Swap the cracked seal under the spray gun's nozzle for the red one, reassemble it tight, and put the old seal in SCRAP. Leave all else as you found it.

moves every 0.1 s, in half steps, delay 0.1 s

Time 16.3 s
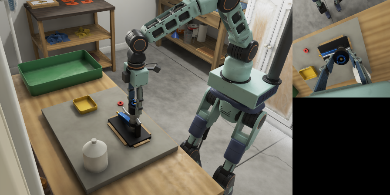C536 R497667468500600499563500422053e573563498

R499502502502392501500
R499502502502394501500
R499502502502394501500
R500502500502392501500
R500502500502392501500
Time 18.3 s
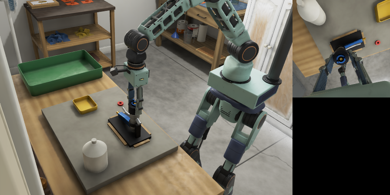C536 R497667468500600500455500589064e563562516

R501498498500508500500
R501498498500546500500
R500500500500586500500
R501500498500604500500
R500500500500606500500
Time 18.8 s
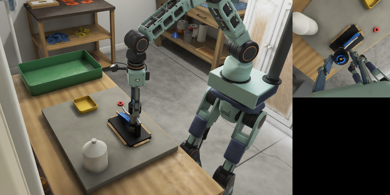C536 R497666468500600500508500600064e565562513

R500498500499608502500
R500500500499606502500
R500500500500606500500
R500500500500606500500
R500500500500606500500e513502471
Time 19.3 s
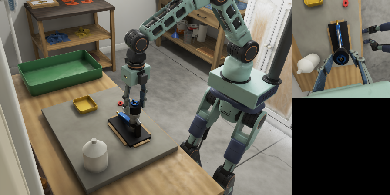C536 R497666468500600500589500545064e568561507

R500500500500606500500
R501500498500608500500
R500500500500608500500
R500500500500606500500
R500500500500606500500
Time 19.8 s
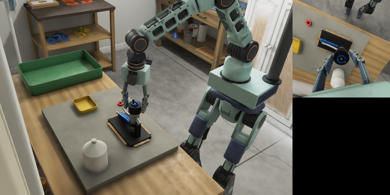C536 R497666468500600500585500448064e572562500

R500500500500606500500
R500500500500606500500
R500500500500606500500
R500500500500606500500
R500500500500606500500e512510468
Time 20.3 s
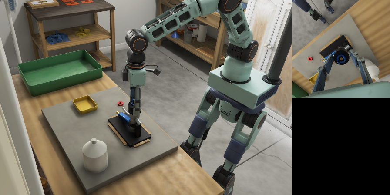C536 R497666468500600500500500400064e574563494

R500500500500606500500
R500500500500606500500
R499500502500606500500
R500500500500606500500
R501500498500606500500
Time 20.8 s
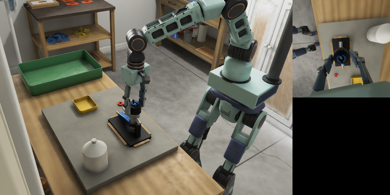C536 R497666468500600500415500447064e578566487

R500500500502606501500
R500500500502606501500
R500502500500606500500
R500500500500608500500e510522469
R500500500500608500500
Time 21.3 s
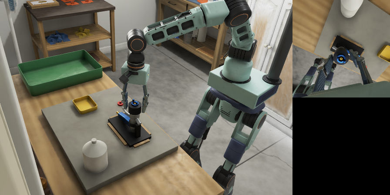C536 R497666468500600500411500545064e580571479

R501500498499606502500
R500500500500606500500
R499500502500600500479
R498502499500562500500
hold
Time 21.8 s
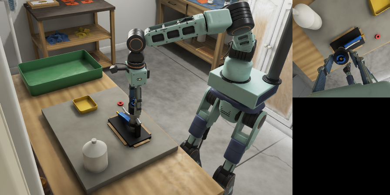C536 R497667468500600500478500597053e582576473

hold
R500500500500492500500
R499500502500454500500
R499502502500414500500e496486516
R499502502500398500500
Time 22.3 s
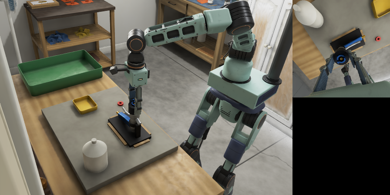C536 R497666468500600500447500585052e582574475

R499502502500394500500
R499502502500392500500
R499502502500394500500
R499502502500394500500
R499502502500394500500
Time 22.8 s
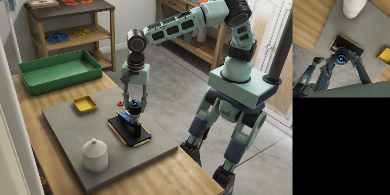C536 R497666468500600500400500499052e579569483

R499502502500394500500
R499502502500394500500
R499502502500394500500e492490521
R499502502500394500500
R499502502500392500500
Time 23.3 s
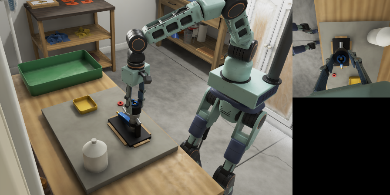C536 R497666468500600500448500415052e576565490

R499502502500392500500
R499502502500394500500
R499502502500394500500
R499502502500394500500
R499502502500394500500
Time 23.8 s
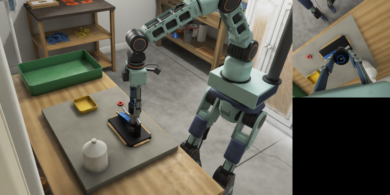C536 R497666468500600500545500411052e573563497

R499502502500392500500
R499502502500394500500
R499502502500394500500
R499502502500394500500e490500515
R500502500500392500500
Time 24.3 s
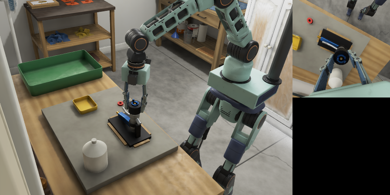C536 R497666468500600500600500492052e570561503

R500502500502392501500
R500502500503394499500
R499502502501394498500
R499502502501394498500
R500500500501394498500
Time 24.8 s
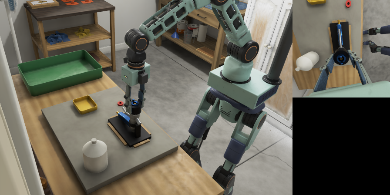C536 R497666468500600499558501581052e567561510

R500498500503394499500
R500496500503392499500
R500494500503394499500
R500496500500402500500
R500498500498438499500
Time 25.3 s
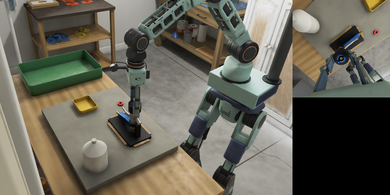C536 R497665468500600500464500593052e563562516

R500498500500478500500
hold
hold
hold
hold
R502486501
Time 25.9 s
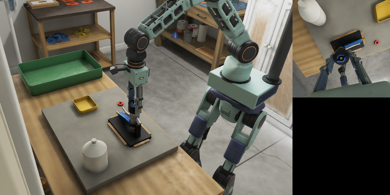C536 R497665468500600500455500589052e563562516

R502472501
R500454500
R500446500
R498448499
R500462500
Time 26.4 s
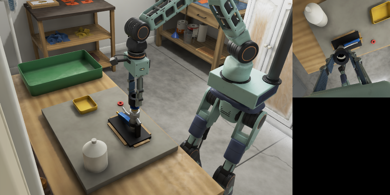C536 R497653468500600500455500589052e566559517

R500482500
R500494500
hold
hold
R520500493500498500500
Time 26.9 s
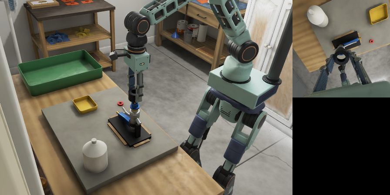C536 R497651468500600500455500589052e567559517

R544500485500496500500
R573500476500494500500
R592506471500492500500
R598522469501490498500
R591542470501488498500
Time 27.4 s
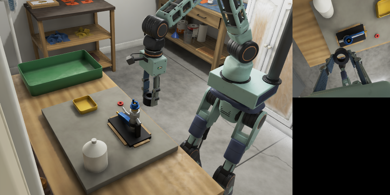C536 R517653462499600500449500586052e578552518

R566570478
R544592485e491508477
R520602493e474520473
R505608498e461530472
R500608500
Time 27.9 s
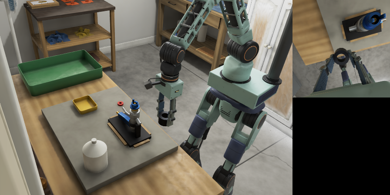C536 R528678458500600501447500585052e574556512

R500602500
R500584500
R499564502
R499542502
R502526501
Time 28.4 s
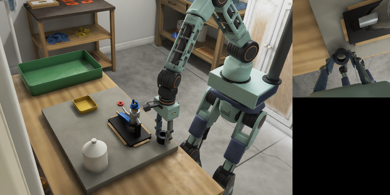C536 R528699458500600500447500585052e565565505

R502514501
R500504500
hold
hold
R500502500500500500515
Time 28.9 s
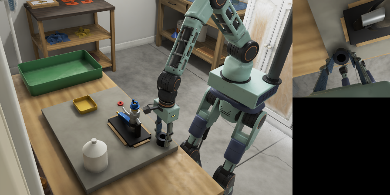C536 R528700458500600500447500585052e564565505

R500500500
hold
R500496500
R500480500499500502500
R500460500499502502483
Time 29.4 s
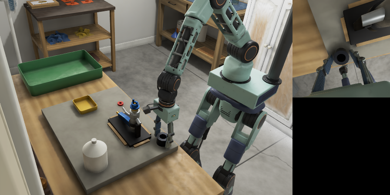C536 R528699458500600500447500585067e565564506

R500432500500506506500
R500410500499510508500
R502400501496512509500
R499400502496512509500
R498400499498512510500
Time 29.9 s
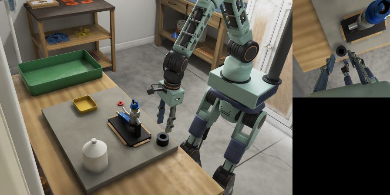C536 R528675458492600497455499589050e579552513

R494400498498512510500
R481406504496512509500
R463416514495514509500
R438438523496514511500
R418462529496514511500
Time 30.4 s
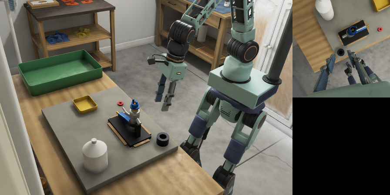C536 R520651461481598495466498594050e590546520

R407484531494514511500
R407496531495512509500
R428500526497508507500
R451500518498504506500
R476500508499502504500
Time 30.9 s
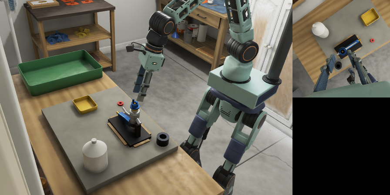C536 R499649468474596493475500597050e583549521

hold
hold
hold
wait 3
R503500499
hold
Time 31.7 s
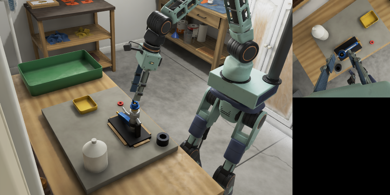C536 R498649468474596493476500597050e583549521

hold
hold
R500516500
R500530500
R498540499
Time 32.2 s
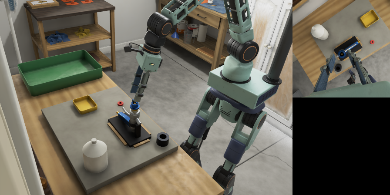C536 R498652468474596493476500597050e582549520

R498540499
R500534500
R500522500500500500468
R500510500
R500504500e505500491
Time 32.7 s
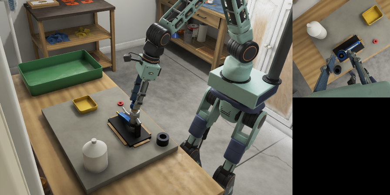C536 R498660468474596493476500597042e579551519

Re505498493
R501500498
hold
R500498500
R500488500
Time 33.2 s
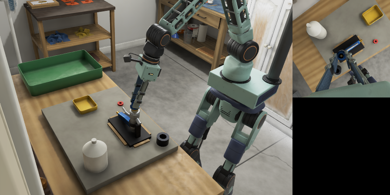C536 R498660468474596493476500597027e579551518

R500474500
R500464500
R500462500
R500476500
hold
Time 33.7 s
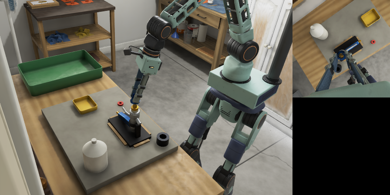C536 R498652468474596493476500597027e582549519

hold
hold
hold
R515500510500498500500
R535500522500496500500
R559502535499492502500
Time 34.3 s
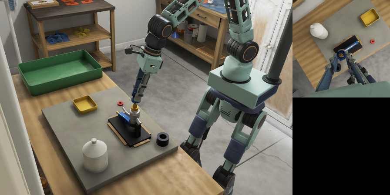C536 R501652470474596493474500597027e585548521

R575508546500490500500
R575530546501490498500
R562554539501492498500
R540578524
R519592512
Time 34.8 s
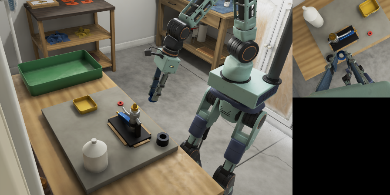C536 R518663481473596491467500594027e596543526

R506600502
R502598501
R502598501
R501592498
R500574500
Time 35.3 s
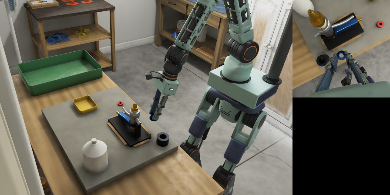C536 R519691481474596491467500594027e579551517

R500552500
R500534500
R500524500
R500512500
hold
